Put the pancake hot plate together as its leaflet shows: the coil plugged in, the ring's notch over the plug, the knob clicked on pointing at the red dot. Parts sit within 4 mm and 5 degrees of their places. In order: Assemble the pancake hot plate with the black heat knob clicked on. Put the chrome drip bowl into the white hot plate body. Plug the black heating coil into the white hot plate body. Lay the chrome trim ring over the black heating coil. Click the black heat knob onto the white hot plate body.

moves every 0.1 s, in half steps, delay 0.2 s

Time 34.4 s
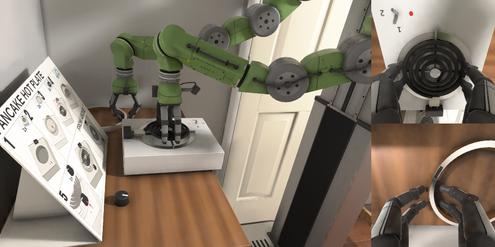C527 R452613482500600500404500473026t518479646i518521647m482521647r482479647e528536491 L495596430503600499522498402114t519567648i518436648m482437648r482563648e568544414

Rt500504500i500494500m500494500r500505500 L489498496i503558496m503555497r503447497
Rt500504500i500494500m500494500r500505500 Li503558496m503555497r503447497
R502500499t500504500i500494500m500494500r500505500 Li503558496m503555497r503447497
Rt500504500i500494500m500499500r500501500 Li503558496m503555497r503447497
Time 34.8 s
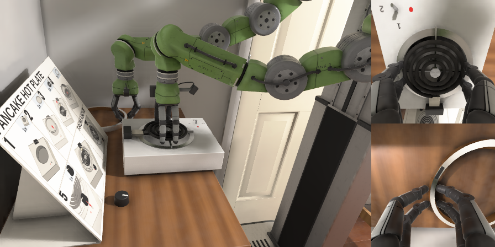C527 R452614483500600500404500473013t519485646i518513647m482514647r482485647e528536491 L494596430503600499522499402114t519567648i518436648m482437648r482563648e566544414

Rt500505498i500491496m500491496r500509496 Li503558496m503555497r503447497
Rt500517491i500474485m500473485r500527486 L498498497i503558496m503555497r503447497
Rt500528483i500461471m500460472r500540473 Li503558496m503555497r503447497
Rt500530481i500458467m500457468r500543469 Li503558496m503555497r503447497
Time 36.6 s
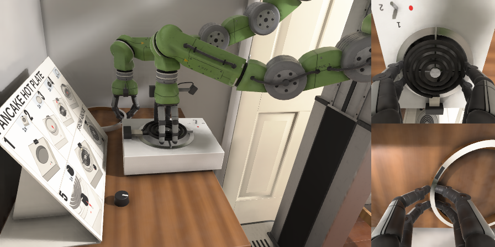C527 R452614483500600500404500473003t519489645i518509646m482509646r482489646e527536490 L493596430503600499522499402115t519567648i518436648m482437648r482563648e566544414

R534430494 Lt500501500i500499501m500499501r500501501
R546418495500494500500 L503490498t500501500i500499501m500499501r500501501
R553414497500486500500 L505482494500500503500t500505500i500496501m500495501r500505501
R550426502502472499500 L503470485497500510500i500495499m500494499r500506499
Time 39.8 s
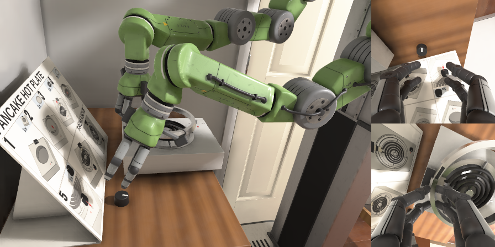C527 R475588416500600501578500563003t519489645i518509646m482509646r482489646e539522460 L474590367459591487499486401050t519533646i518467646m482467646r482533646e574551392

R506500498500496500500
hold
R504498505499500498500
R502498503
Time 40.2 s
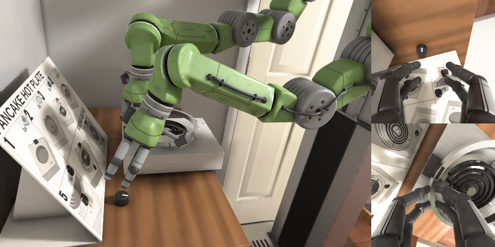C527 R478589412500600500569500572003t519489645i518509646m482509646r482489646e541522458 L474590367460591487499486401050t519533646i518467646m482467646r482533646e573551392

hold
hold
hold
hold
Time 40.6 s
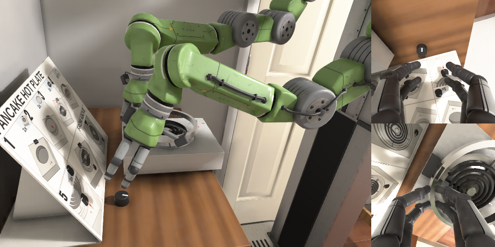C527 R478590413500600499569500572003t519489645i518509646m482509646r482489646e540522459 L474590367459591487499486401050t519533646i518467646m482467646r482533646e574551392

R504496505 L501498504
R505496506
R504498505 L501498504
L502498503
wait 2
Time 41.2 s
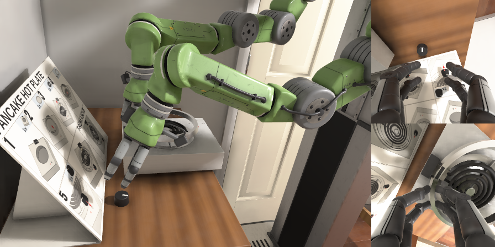C527 R478590413500600499569500572003t519489645i518509646m482509646r482489646e541523459 L474590367459591487499486401050t519533646i518467646m482467646r482533646e573551392

R502502503
R504508502502500499500
R504514502
R506516501
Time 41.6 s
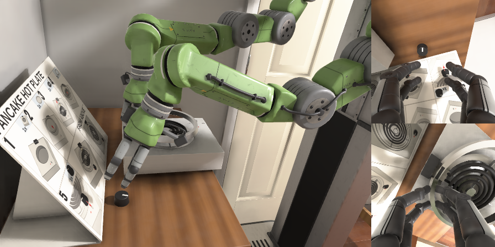C527 R478590413500600500569500572003t519489645i518509646m482509646r482489646e541523459 L474591367459591487499486401050t519533646i518467646m482467646r482533646e573551392

R504516502
R504514502
R502512503
R502512503
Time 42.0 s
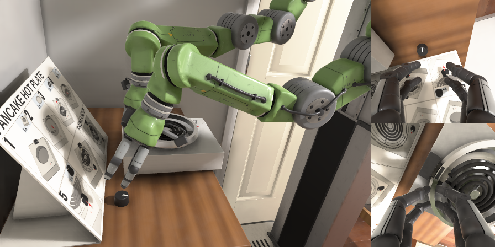C527 R478594413501600500569499572003t519489645i518509646m482509646r482489646e540524458 L474591367460591487499486401050t519533646i518467646m482467646r482533646e573551392

R502506503
R504504502t499521489i500466477m500466478r500533480
Rt500508497i500487494m500487494r500512495
R504498502t500499500i500501500m500501500r500499500
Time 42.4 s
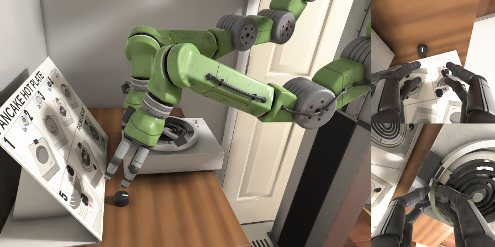C527 R478597413501600500569499572003t519489645i518509646m482509646r482489646e540525458 L474591367459591487499486401050t519533646i518467646m482467646r482533646e573551392

R502498503t500499500
Rt500499500i500501500m500501500r500499500
Rt500499500i500502500m500501500r500499500
Rt500495500i500507500m500507500r500495500
Rt500493500i500510500m500509500r500493500
Ri500510500m500510500r500495500
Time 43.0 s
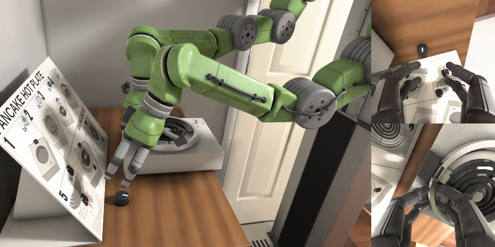C527 R478596413501600500569499572010t519486646i518512646m482512647r482486646e540525458 L474591367459591487499486401050t519533646i518467646m482467646r482533646e573551392

R502496503t500499501i500508500m500508500
R504486505500500503500i500504500
R503476510499500506500i500499500 L502498503
R503464523499500511500i500497500m500500501 L499506508
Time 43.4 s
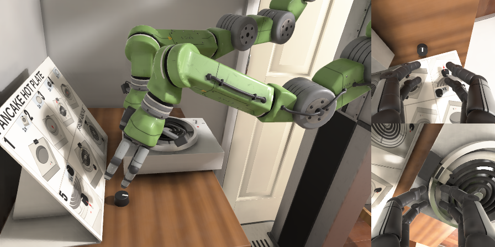C527 R478596413501600500569499572026t519480646i518522646m482520646r482481646e540525458 L474591367460591487499486401050t519533646i518467646m482467646r482533646e573551392

R500458536497500520500m500497500 L494518515
R499462548495500529500 L489536521
R498468560495500536500m500497500 L485550527
R498476570497500535500 L485558524
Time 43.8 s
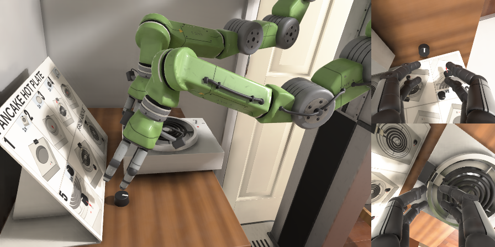C527 R478588418489599498569509572023t519481647i518520646m482522647r482481646e546528463 L473594369460591487499486401050t519533646i518467646m482467646r482533646e573551392

R495484579497500532500 L486558518
R491488587497500525500 L490548510
R490488596499500518500 L495538504t500497500i500502500m500502500r500498500
R489486601500502510500 L498524501t500492500i500508500m500508500r500492500
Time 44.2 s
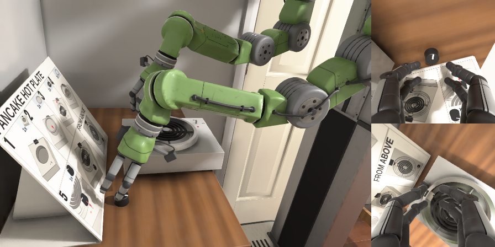C527 R476584434464593494564529571022t519481647i518520646m482519647r482481646e561539476 L469606373460591487499486401050t519533646i518467646m482467646r482533646e571552394

R489486604e516498538 L500512500t500488500i500512500m500511500r500489500e497502500
R489486607 Lt500488500i500512500m500511500r500489500
R489488604 Lt500490500i500511500m500511500r500489500
R490488596 Lt500495498i500507498m500506498r500494498
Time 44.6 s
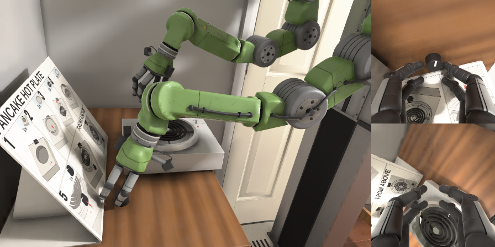C527 R473581456458591493562534571022t519481647i518520646m482519647r482481646e569542487 L469611373460591487499486401032t519523647i518475646m482475646r482525646e570553394

R492490582 L503500500t500483493i500526489m500521491r500478491
R493490560 Lt500472485i500541477m500534480r500466480
R498494537 Lt500468482i500544473m500534478r500466478
R501496517 Lt500466482i500546472m500527483r500473483
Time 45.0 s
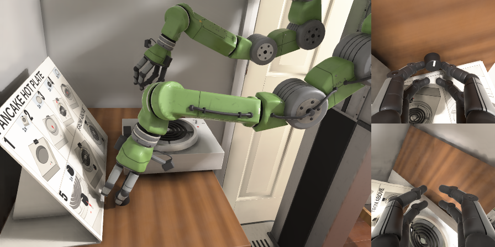C527 R470578476458591493562534571022t519481647i518520646m482519647r482481646e570541493 L469611373460591487499486401026t519520646i518478646m482491641r482508642e570553394

Lm500526484
Lr500474484
Lr500474483
hold
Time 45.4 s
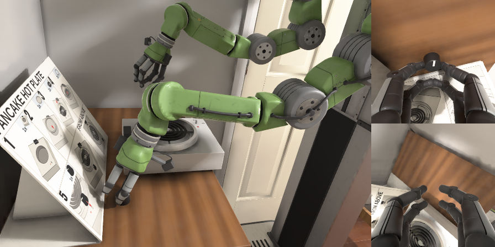C527 R470578480458591494563533571022t519481647i518520646m482519647r482481646e570541494 L469611373460591487499486401024t519519646i518479646m482495640r482505640e571553394

hold
R502500499
hold
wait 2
L503484500500502500500
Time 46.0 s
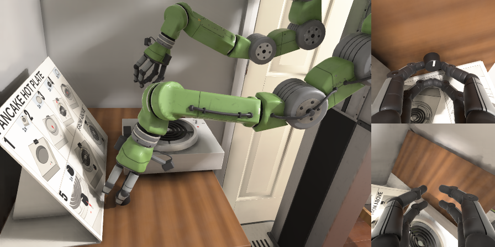C527 R469578479459591494563533571022t519481647i518520646m482519647r482481646e570541494 L469611373460591487499486401024t519519646i518479646m482495640r482505640e571553394

L503466500500506500500
L503444500500510500500
L504426502500516500500
L510412513500524500500
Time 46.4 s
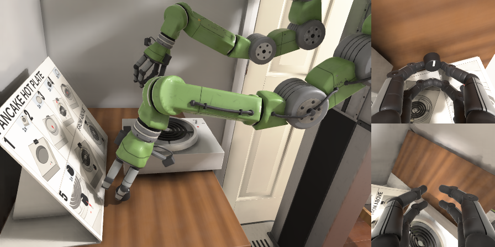C527 R469578479459591494563533571022t519481647i518520646m482519647r482481646e570541494 L469607374459591488496486401024t519519646i518479646m482495640r482505640e571553394

L518410527500530500500
L528424547500532500500
L539442564500534500500
L547462578500534500500
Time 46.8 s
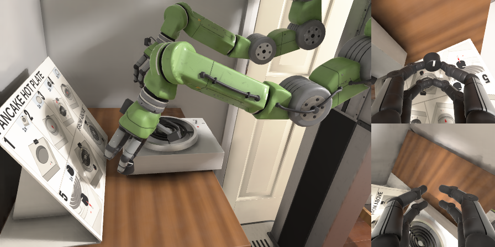C527 R469578479459591494563533571022t519481647i518520646m482519647r482481646e570541494 L471588378457590496478485404024t519519646i518479646m482495640r482505640e572551393

L552480588499534498500
L554492594500534497500
R502498499 L557496597502534499500
L557498597500534500500
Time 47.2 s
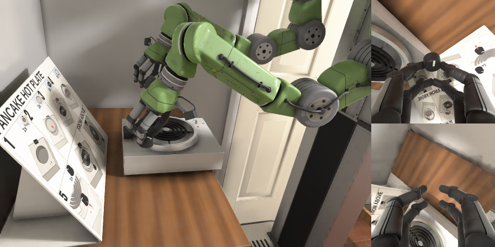C527 R470578479459591494563533571022t519481647i518520646m482519647r482481646e569541494 L481581396457590506454484413024t519519646i518479646m482495640r482505640e579553398

L557500595500534500500
L557500595502534499500
L556502596500534497500
L556502596499534498500
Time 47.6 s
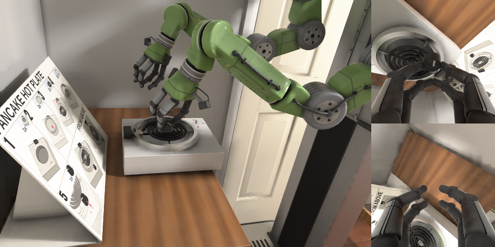C527 R469578479459591494563533571022t519481647i518520646m482519647r482481646e569541494 L493581417460590516434483427024t519519646i518479646m482495640r482505640e588556403

L556504596500534500500
L556510593502534499500
L554516590502534499500
L548522579500530500500
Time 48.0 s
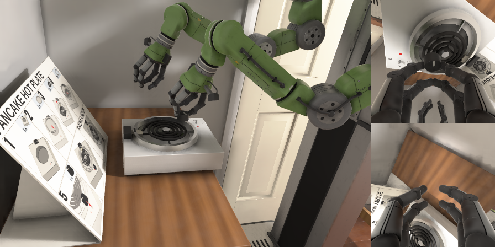C527 R469578479459591494563533571022t519481647i518520646m482519647r482481646e569541494 L505582438465590525418483446024t519519646i518479646m482495640r482505640e594558407

L540524565500526500500
L530522545502520499500t499470485i501544475m500524486r500477485
L518516527502512499500t499473488i501540479m500520489r500480489
L510510513500506500500t500476489i501536482m500516491r500484491
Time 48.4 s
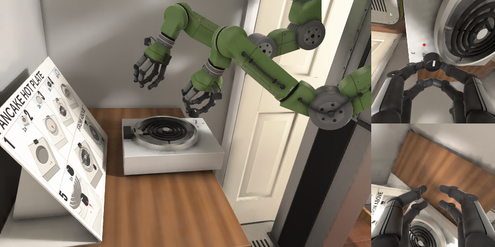C527 R469578479458591494563533571022t519481647i518520646m482519647r482481646e569541494 L514587455472591531408483465024t519519646i518479646m482495640r482505640e598559409

L505504504t500482494i501528489m500508497r500492497
Lt500484495i501525491m500505498r500495498
L503498500i501525491
Lt500483494i501524491m500506497r500494497
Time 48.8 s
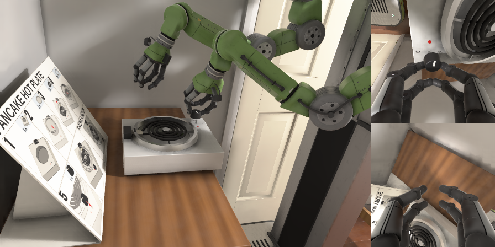C527 R469578479459591494563533571022t519481647i518520646m482519647r482481646e569541494 L516589458473591532407483468025t518520646i518479646m482494641r482505642e599560410

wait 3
L503500498
L502500496
hold
hold
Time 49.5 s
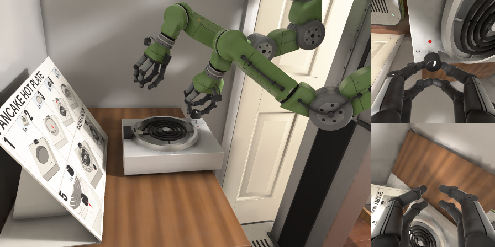C527 R469578479459591494563533571022t519481647i518520646m482519647r482481646e569541494 L516589458473591532407483468025t518520647i518479646m482494642r482506642e599560410

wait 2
L506500498500498500500
L508502497
L506506495500498503500
L506508495500496503500
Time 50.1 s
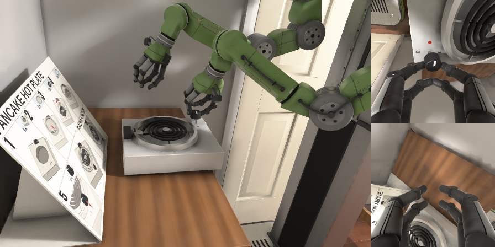C527 R469578479459591494563533571022t519481647i518520646m482519647r482481646e569541494 L516589457473591532407483468025t518520647i518479646m482494642r482506642e600560409

L506508498
L503510500
L502510499
L502510499
